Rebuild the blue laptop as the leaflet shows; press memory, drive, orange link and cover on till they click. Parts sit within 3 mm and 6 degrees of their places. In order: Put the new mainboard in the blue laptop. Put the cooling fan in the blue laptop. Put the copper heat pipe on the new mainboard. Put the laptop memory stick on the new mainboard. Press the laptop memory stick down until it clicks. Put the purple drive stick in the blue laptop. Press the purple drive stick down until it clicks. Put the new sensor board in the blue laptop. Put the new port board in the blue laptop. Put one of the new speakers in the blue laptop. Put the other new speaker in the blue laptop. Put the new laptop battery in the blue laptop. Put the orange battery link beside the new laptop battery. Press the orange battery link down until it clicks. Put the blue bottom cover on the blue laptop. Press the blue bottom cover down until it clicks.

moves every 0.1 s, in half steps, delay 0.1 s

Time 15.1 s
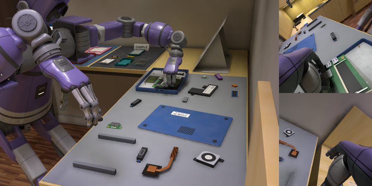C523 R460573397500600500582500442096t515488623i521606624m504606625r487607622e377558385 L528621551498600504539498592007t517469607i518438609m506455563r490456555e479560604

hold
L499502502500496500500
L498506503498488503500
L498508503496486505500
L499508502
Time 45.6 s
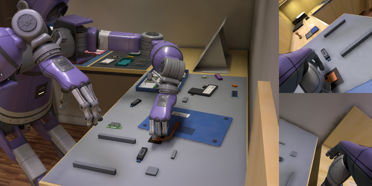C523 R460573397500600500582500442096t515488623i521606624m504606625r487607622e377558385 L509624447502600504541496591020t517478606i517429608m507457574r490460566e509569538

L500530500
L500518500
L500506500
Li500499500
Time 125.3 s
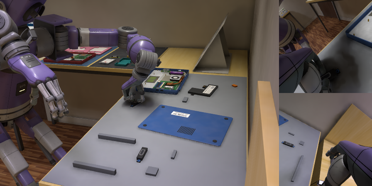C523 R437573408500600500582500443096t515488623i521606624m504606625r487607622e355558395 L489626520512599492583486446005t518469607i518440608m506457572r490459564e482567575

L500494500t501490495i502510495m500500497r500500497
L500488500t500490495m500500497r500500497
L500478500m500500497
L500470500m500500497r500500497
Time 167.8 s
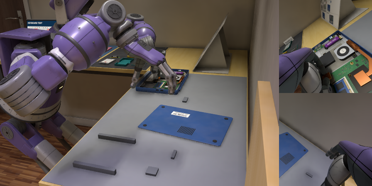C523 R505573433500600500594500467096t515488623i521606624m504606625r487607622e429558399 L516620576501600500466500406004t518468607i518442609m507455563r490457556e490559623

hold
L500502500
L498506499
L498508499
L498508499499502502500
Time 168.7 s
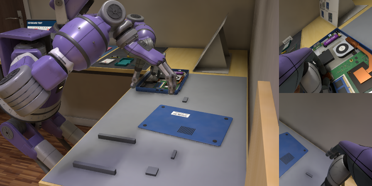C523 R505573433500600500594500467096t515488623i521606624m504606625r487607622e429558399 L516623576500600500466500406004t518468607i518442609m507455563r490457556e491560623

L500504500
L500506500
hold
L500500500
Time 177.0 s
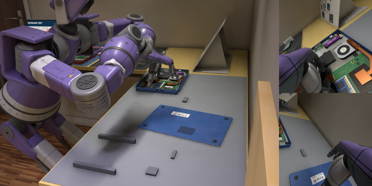C523 R516593495507600501598493521072t515488623i515605624m507544574r490540566e463571422 L515621577500600500466500406011t518472607i518435608m507456574r490460566e490560623

R480498497497504510500
R490500500
R497500500500502503500
hold
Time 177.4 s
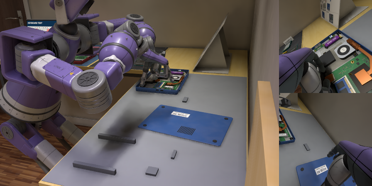C523 R512593495500600500598500518072t515488623i515605624m507544574r490540566e464570422 L515621577500600500466500406011t518472607i518435608m507456574r490460566e490560623

hold
R500500500
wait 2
R504502511t500504501i500491502 L522500497500520500500t500496499i500504500
R506504522t500509502i500485502 L544500495500540500500t499495499i500505500
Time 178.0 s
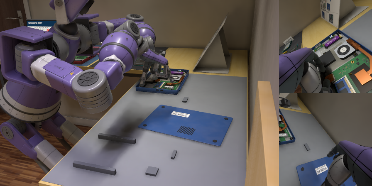C523 R512593495500600500598500518070t515489623i515604624m507544574r490540566e465570423 L517621576500600500461500408010t518471607i518435608m507456574r490460566e490560624

R508506526t500511501i500484497 L558500495500554500500
R510506527t500512500i500488493 L560500497500560500500t500498500i501504500
R510506527t500510496i500490485e516496519 L556498502500562500500t500499500
R512508531t500510491i501489486 L548498508498564499500t500499500i500502500
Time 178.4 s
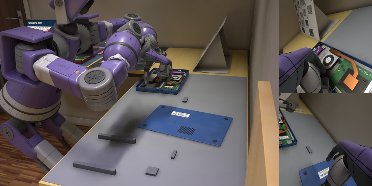C523 R514594501500600500598500518045t515503624i515583618m507544574r490540566e468570428 L529621576499600500427499432003t517467606i519441608m507456574r490460566e485559628

R513510537t500512483i501490490 L538500513498564499500t500501500
R512512541t500510486i501490496 L525500516500566497500t501498498i501504498m500500499r500500499
R514512542t501511490i501491499 L510500517500566497500t500501500i500501500m499500501r500501500
R515512541t501510497i501488500 L495500516498564499500t500497499i500503499m500500499r500500499
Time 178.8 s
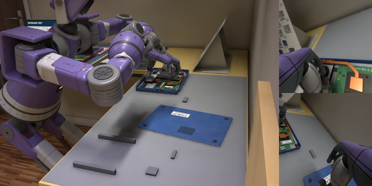C523 R517597509500600500598500518025t516517608i517570608m507544574r490540566e473571435 L535621579500600501404500473001t518465605i519443607m506456573r490460566e471560636

R515512541t501510499i501488500 L486498512500564500500t500499501i499498501m500500501r500500501
R515514541t501509500i501495500 L477498508500562500500t500499501e428508524
R514516542t501507500i501496500e517500535 L469500502498564499500e431510519
R512514541t500507500 L462500497497564500500
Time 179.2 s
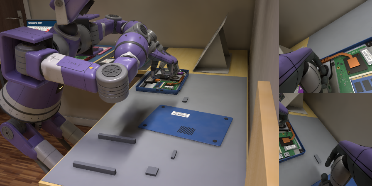C523 R520600518499600500598501518009t517529607i518561608m507544574r490540566e477572443 L530621581500600501402500519001t518465606i518442608m507456574r490460566e456561641

R515514541t500506500i500499500 L458500489500564500500
R515518541t500504497i501491496m500500499r500500499 L456502485500562500500
R515518541t501498500i500499500m499500500r501500500 L459500485500564500500
R513520539t500501500i500499500 L463500486499566502500e489500502
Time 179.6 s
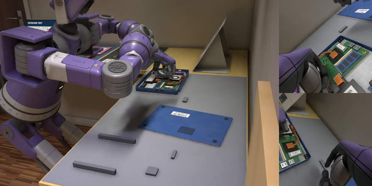C523 R523603527500600500598500518000t517534605i519555606m506544573r490540565e480572451 L522620578501600501421500561001t518465606i518442608m507456574r490460566e448560642

R513520539t501509496i501494496m500500499r500501499 L472500487499564502500e503506500
R513520539t500503500i500502500m500500501r500500501e511490533 L481500489500564500500e517504497
R513520539r500500501e511476528 L489500492500564500500e529502494
R514518538r500500501e510474530 L494500495500566500500
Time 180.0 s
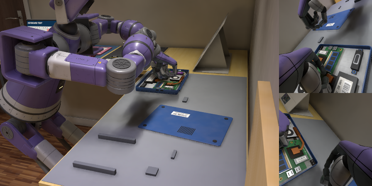C523 R526608535500600500598500518000t518537605i519556606m506544574r490540566e482571458 L517620575500600500457500590001t518465606i518442608m507456574r490460566e451561642

R512520538e509478532 L498500496500566500500
R513522537e506490532 L500502497500564500500
R514522535 L501500498500562500500
R512520534 L503500500500562500500
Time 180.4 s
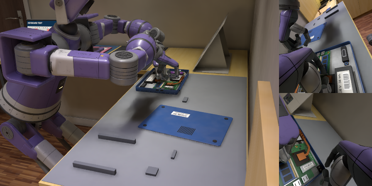C523 R528612544500600500598500518000t518536606i519558607m506544575r490540566e483568466 L517620575501600500503500600001t518465606i518442608m507456574r490460566e461560639

R509522529 L502502501502554501500
R506522522 L500500500502542501500
R504520515 L501500498500524500500
R504520511 L501500498
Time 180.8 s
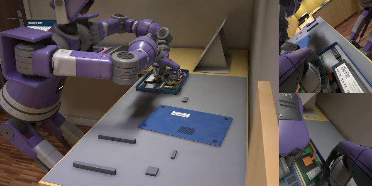C523 R530617549500600500598500518000t518536606i519558607m506544575r490540566e483571471 L517620575500600500534500594001t518465606i518442608m507456574r490460566e469560636

R503520510
R501520508
R501512506
R502504501
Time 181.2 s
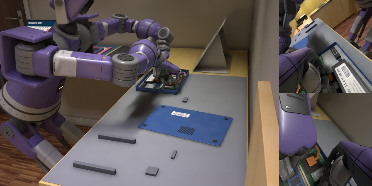C523 R530620550500600500598500518000t518536606i519558607m506544575r490540566e483573473 L517620575500600500534500594001t518465606i518442608m507456574r490460566e469560636

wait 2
R501502498 L500502500
R501506498498498499500 L500504503
R501510498 L500506503
R501512498 L500506500
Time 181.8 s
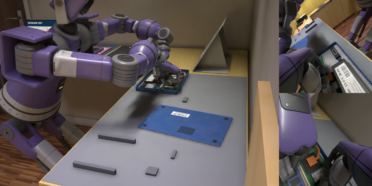C523 R531621550500600499598500519000t518536606i519558607m506544575r490540566e483573473 L517621575500600500534500594001t518465606i518442608m507456574r490460566e469560636

R500512500 L500506500
R500512500 L500506500
R499510502 L500506500
R500506500 L500508500
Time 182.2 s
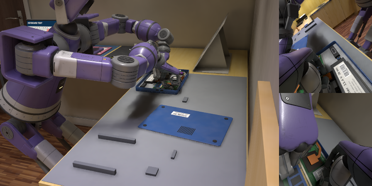C523 R531623550501600500598500519000t518536606i519558607m506544575r490540566e483575473 L517622575500600500534500594001t518465606i518442608m507456574r490460566e469560636

Ri499501501 L502508501
Rt500499501 L502510501
Ri499501502 L500512500
L500516500502500501500
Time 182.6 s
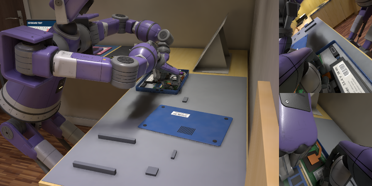C523 R531624550501600500598499519000t517536606i518558607m506544575r490540566e483575473 L517623575500600499534500594001t518465605i518442607m507456574r490460566e470560636

L502518501
Rt500499501 L502522501t500497500i500502500m500500499r500500498
Ri499501502 L500524503t501494498i501505499m500500497r500500497
Rt500499501 L500528503t501492498i501507498
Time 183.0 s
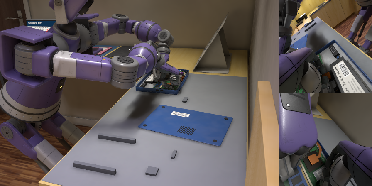C523 R531623550501600500598499519001t517535606i518558608m506544575r490540566e483575473 L517624575500600500533500594000t518464604i519443605m507456574r490460565e470560636

L500528503m500500497r500500497
L499530504i500503501m500500497r500500497
L501532506i500502502m500500497
R503502502500500500500t500499500 L503502502500500500500m500500497r500500497
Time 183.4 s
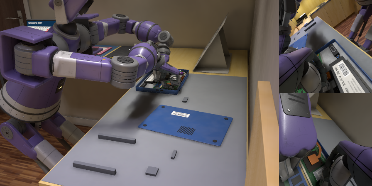C523 R531623550501600500598499519001t517535607i518558608m506544575r490540566e483575473 L517625574500600500533500594000t518459600i520446602m507456570r490460562e470560636

L502500504
R502502501i499502501 L500504503i500503501m500500497r500499497
Lt500497499m500500497r500499497
Rt500501500 Lm500500497
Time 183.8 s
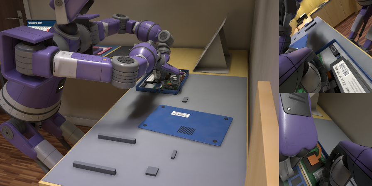C523 R531623550501600500598499519001t517534607i518558608m506544574r490540566e483575473 L517624574501600500533500594000t518458603i519447604m507456566r490459558e470560636

Lm500500497r500499498
Lt500499500i500501501m500499498
L499500504502502501500t500501501i500499502r500499499
L499492504t500502502r500499500
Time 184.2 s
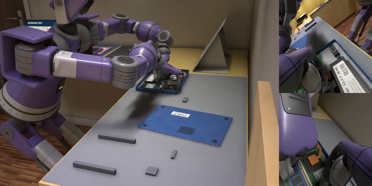C523 R531623550501600500598499519001t517535607i518559608m506544575r490540566e483575473 L517624574500600500533500594000t518458603i519447604m507455563r490458556e470560636

R501486498 L499478502t500505503i499495503m500501506r500501506
R500466500 L500462500t500505502m499501511r500504508
R500458500i500500499 L500458500r500503507
R499474502i500499499 L500476500r500500505
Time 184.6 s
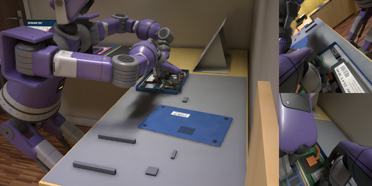C523 R531619550501600500598499519001t517535607i518560609m506544575r490540566e483572473 L517618575500600500534500594000t518463606i519442608m506457571r490460562e469559637

Lm500500502r500499503
L500500500
hold
R500498483t500494500i499506500 L506496485500496500500t500506501i499495500
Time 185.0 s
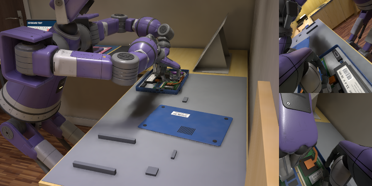C523 R531617550501600500598499519001t517535607i518559608m506544575r490540566e483572473 L517616575500600500534500594001t518464606i518441608m506457574r490460566e469559637

R499492454t500488501i499511500 L519492457500488500500t499511501i498489500
R500488423501502498500t499485500i498516500 L533488425497480500500t499515502i498484500
R500486396t498487501e487492403 L544486400497474500500t498513501
R499488383501502498500t498492499 L548486391497470500500i499493500
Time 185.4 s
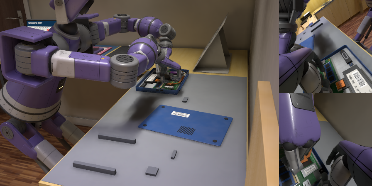C523 R531615539502600500598498518020t517523607i517572608m506544575r490540566e482571458 L522614564500600499524501597019t517477608i517428608m506456574r490460566e478559632

R499488377500504497500 L550488385496468499500t499504499
R500492376t500499499 L549494382496466499500
R499496380500502500500e452494403 L550498385496468499500e569490439
R499500377500502500500e444494404 L551502384496468499500e569486429
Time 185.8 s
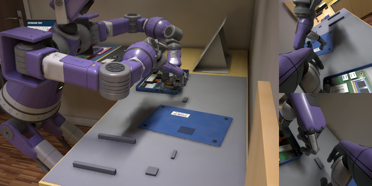C523 R531613512504600501599496516027t516517606i516576608m506544575r490540566e473571436 L533612539499600497501503600027t516483607i516424608m506456574r490460566e493558620

R500502378501502498500e440498413 L550506385497468498500
R501506381500504497500e435500420 L549510387497468498500
R499508380e432498427 L550514388497468498500
R498512382500502500500e430502436 L550518388497468498500
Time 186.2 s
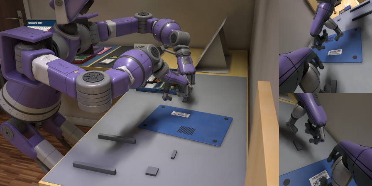C523 R531613486506600501599494514027t516517606i516576608m506544575r490540566e460570418 L544614515500600495478505597027t516483607i516424608m506456574r490460566e507555602

R499516380501502498500e428500442 L549524390495468496500
R501518381500504497500 L540530408495474496500
R499520383 L527540440498482496500
R498528402501502498500 L515536469500490497500
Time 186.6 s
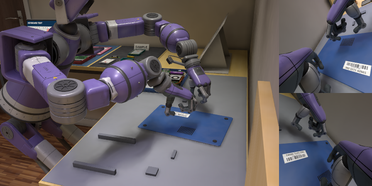C523 R531617460507600501599493512027t516517606i516576608m506544575r490540566e445571407 L553619493502600493459507591027t516483607i516424608m506456574r490460566e514557584

R499536437 L507518490
R500532470
R500516490
hold
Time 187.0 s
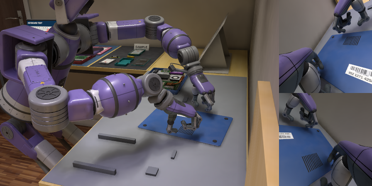C523 R531623448507600501599493512027t516517606i516576608m506544575r490540566e440573404 L554623491503600493456508590027t516483607i516424608m506456574r490460566e514558582

hold
hold
R500510503498502499500 L502512501
R500522503 L502524501500498500500
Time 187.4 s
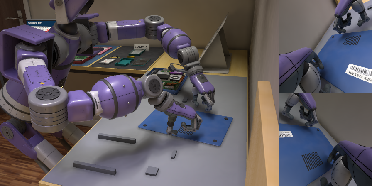C523 R531624448508600501599492511027t516517606i516576608m506544575r490540566e440573405 L555624491503600493456508590027t516483607i516424608m506456574r490460566e514558582

R500526503 L500526500
R502520501 L500520500
R500512500 L500512500
hold
